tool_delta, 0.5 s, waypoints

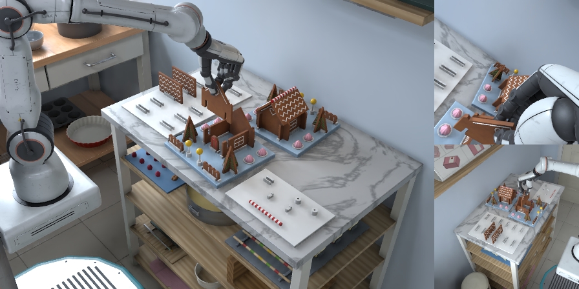R 7 811 1345, 0 100 1, 76 -1 65, 2, tips 21 54 177, 34 77 178, 8 78 178, -14 60 80, -31 60 72. Base. Camera 1031, 1 61 79, 100 -1 0

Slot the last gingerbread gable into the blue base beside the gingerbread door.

R471478536501499501498t501514496i499493498m500494497r500500500l501499501
